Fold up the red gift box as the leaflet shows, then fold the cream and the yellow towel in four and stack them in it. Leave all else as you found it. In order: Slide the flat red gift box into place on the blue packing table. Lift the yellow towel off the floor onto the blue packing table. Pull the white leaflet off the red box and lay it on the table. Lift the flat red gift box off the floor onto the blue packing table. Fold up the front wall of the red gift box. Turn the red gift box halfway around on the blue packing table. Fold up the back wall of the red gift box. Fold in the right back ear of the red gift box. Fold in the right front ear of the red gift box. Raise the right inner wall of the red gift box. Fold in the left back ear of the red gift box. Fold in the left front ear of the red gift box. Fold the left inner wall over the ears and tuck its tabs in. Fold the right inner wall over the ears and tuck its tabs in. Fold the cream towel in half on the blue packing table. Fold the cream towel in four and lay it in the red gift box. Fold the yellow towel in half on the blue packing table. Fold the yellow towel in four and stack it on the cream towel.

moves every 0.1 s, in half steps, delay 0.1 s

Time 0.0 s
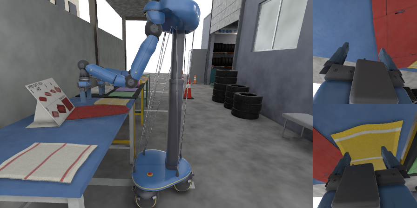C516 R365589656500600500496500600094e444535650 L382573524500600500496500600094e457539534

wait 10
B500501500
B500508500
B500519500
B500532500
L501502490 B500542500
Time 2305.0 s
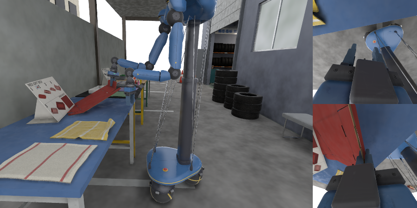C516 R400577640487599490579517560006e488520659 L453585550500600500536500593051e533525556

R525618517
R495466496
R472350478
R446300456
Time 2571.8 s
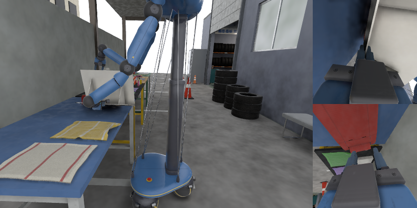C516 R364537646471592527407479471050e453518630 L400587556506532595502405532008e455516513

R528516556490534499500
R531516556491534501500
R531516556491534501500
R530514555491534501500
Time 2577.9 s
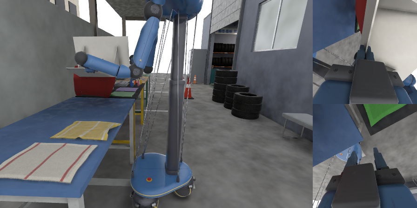C516 R436560706501600498531502595050e479523644 L392519551500533594500406533008e466520515

L496466498
L496474498507498503500
hold
L500494500506500501500
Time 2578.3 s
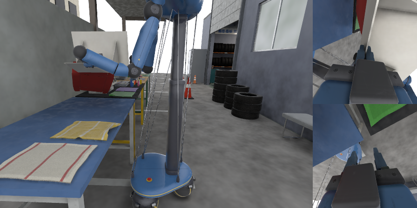C516 R435560706501600498531502595050e479523644 L391513551499532595500405532008e465520514

hold
hold
L503498501506500501500
hold
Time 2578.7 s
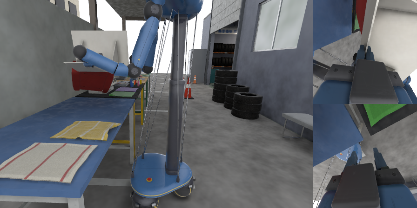C516 R435560706501600498531502595050e479523644 L391513551499531595500405531008e465520514

hold
hold
L500496500
hold
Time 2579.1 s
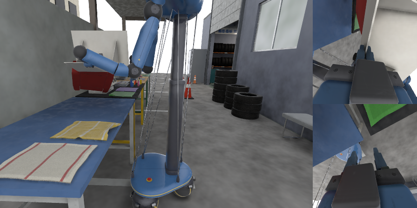C516 R436560706501600498531502595050e479523644 L391513551499531595500405531008e465520514

hold
hold
hold
hold
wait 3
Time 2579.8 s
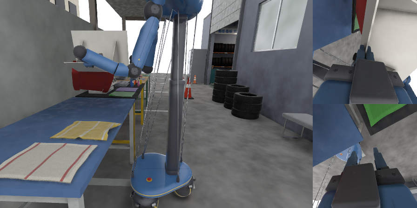C516 R436560706501600498531502595050e479523644 L391513551499531595500405531008e465520514

hold
hold
hold
hold
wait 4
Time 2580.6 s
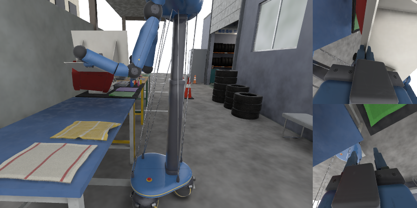C516 R436560706501600498531502595050e479523644 L391513551499531595500405531008e465520514

hold
hold
hold
hold
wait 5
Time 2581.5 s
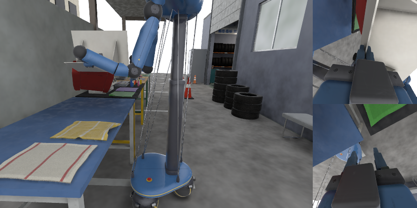C516 R436560706501600498531502595050e479523644 L391513551499531595500405531008e465520514

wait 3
B498499500
B495496500
B489493500
B483489500
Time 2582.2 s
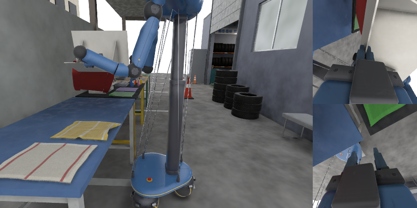C516 R436559707501600498531501595050e481523646 L392513551499531595500405531008e467520516

B478486500
B474483500
B469480500
B465477500
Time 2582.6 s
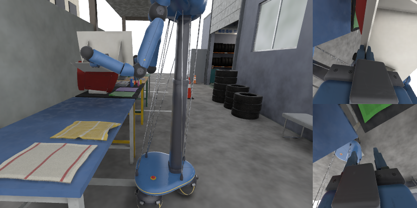C516 R447560714501600498531501595050e492523653 L402513559499531595500405531008e478520524

B462475500
B460474500
B457472500
B456471500
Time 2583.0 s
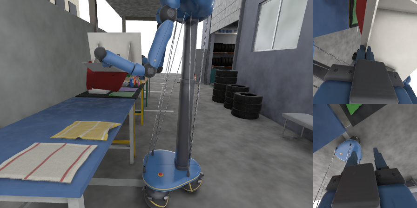C516 R464560726501600498531501595050e509523666 L419513571499531595500405531008e496520536

B454470500
B454470500
B454471500
B455471500
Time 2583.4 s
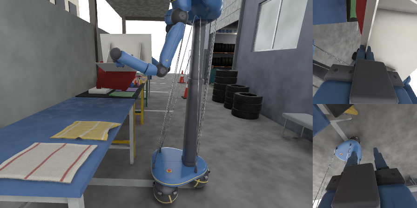C516 R484560741501600498531502595050e529523680 L439513585499531595500405531008e516520550

B457472500
B459473500
B462476500
B465478500
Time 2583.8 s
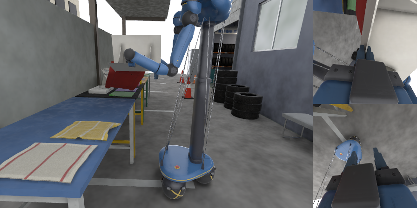C516 R502560754501600498531502595050e547523692 L458513598499531595500405531008e533520563

B469480500
B474482500
B478485500
B483489500
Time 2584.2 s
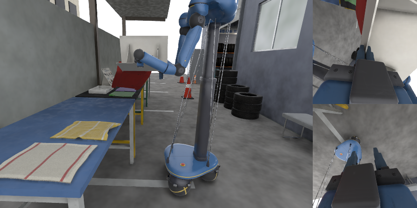C516 R515559763500600498531502595050e559523701 L471513607499531595501405531008e545520571

B488493500
B494496500
hold
hold
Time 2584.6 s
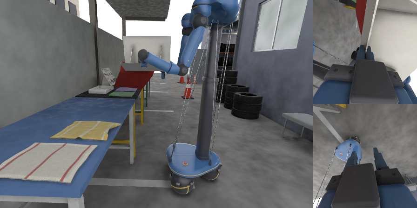C516 R519560766500600498531502595050e562523703 L475513611499531595501405531008e548520574

hold
hold
hold
hold
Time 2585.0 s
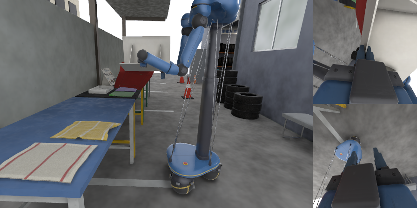C516 R518560765501600498531501595050e562523703 L474513610499531595500405531008e548520574

hold
hold
hold
hold
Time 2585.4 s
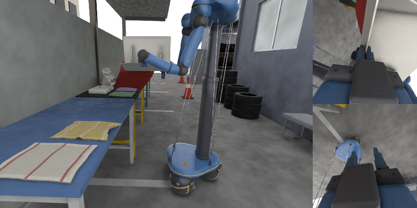C516 R519560766501600498531502595050e562523703 L475513610499531595500405531008e548520574

L500498500
hold
hold
hold
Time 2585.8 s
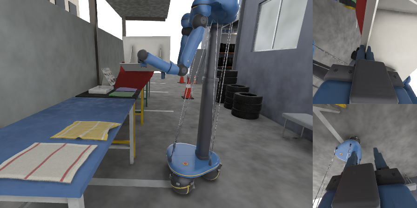C516 R519560766501600498531502595050e562523703 L474513610499531595500405531008e548520574

hold
hold
hold
hold
hold
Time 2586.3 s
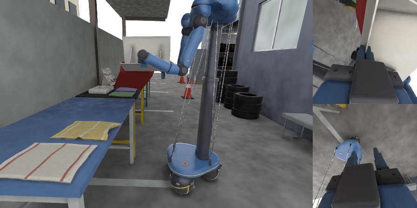C516 R519560766501600498531502595050e562523703 L474513610499531595500405531008e548520574

hold
hold
hold
hold
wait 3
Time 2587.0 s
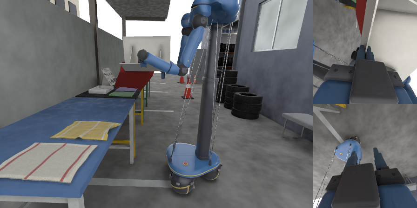C516 R519560766501600498531502595050e562523703 L474513610499531595500405531008e548520574

hold
hold
hold
hold
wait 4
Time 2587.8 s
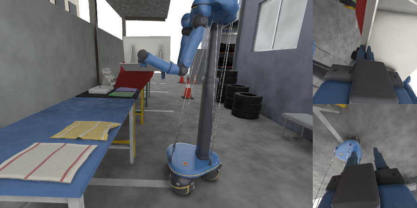C516 R519560766501600498531502595050e562523703 L474513610499531595500405531008e548520574

hold
hold
hold
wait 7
L500496500
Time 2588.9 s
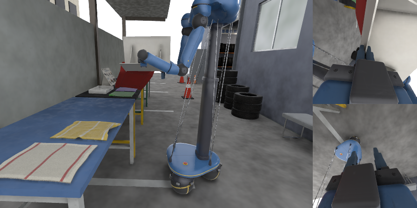C516 R519560766501600498531502595050e562523703 L474513610499531595500405531008e548520574

L491492496502500506500
L480486494499500513500
L472484494497500514500
L470482493497502514500
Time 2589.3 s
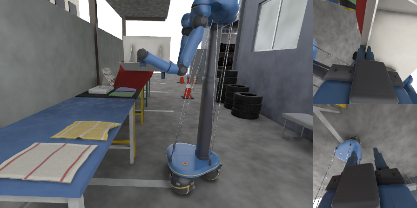C516 R519560766501600498531502595050e562523703 L471512609497534594506406534008e545519573

L471482492497502514500
L471480492497500514500
L470480493495500515500
L470480493495500518500
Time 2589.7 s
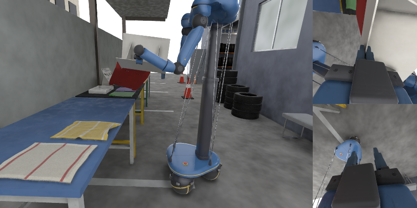C516 R519560766501600498531502595050e562523703 L465509608495538592514409538008e540517572

L469480491496502517500
L467480493495502515500
L467476493495502518500
L466476491493500519500
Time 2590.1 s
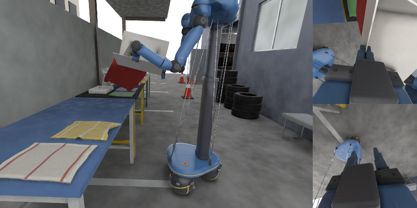C516 R519560766501600498531502595050e562523703 L457504606491544589527415545008e532512570

L466476491493500519500
L467476493495502518500
L467474493494502516500
L466472491492502517500
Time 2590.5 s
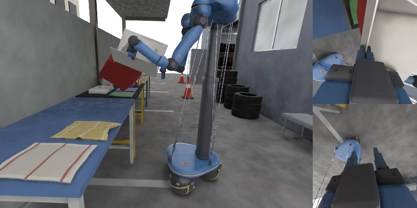C516 R519560766501600498531502595050e562523703 L449500604486550586539423551008e525508570

L465472489491502520500
L468472490491502520500
L468472490493502519500
L468470490493504519500
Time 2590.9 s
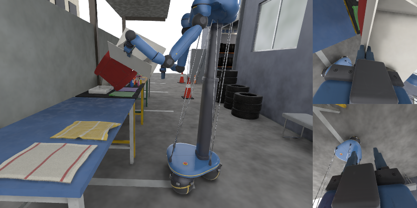C516 R519560766501600498531502595050e562523703 L441494602480556580550435557008e519503569

L468468490490504518500
L468468490488502519500
L468470490490502518500
L468468490490504518500
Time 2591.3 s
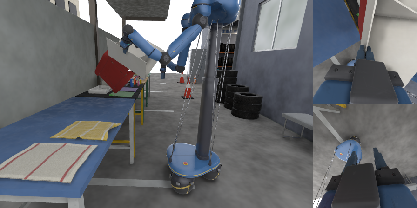C516 R519560766501600498531502595050e562523703 L434488600474561575560449562008e513498568

L468466490490504518500
L469468489487502517500
L471466488486502516500
L471466488486504516500
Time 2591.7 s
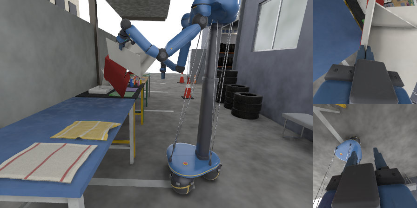C516 R519560766501600498531502595050e562523703 L427483598468563571567462564008e509493568

L472466489485504514500
L474466488484502515500
L474466488484502515500
L474466488484504515500
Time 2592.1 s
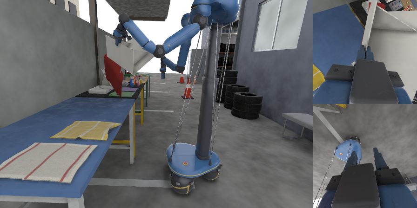C516 R519560766501600498531502595050e562523703 L420475595462567564573479565007e503487568

L475466487484504515500
L477466486484504515500
L478466488484504515500
L478466488482504513500
